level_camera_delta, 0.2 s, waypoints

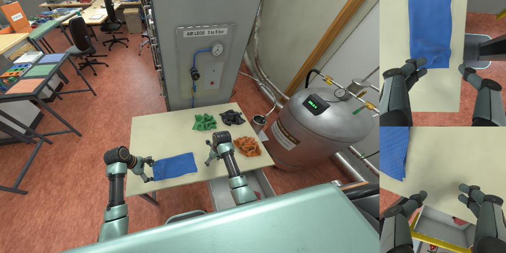R 139 753 320, -5 100 -5, 77 7 63, 62, tips 0 -40 145, 12 39 146, -12 39 146. L -204 704 239, 38 92 5, 21 -3 -98, 62, tips 0 40 146, 12 -39 147, -12 -39 147. Base. Head -12 52. Camera 1579, 0 79 61, 100 0 0

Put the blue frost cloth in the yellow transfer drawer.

R498498503500480500501t500500500i500500500m500501500 L500500500500500500501t500500500i500500500m500500500 B500500500 E501500
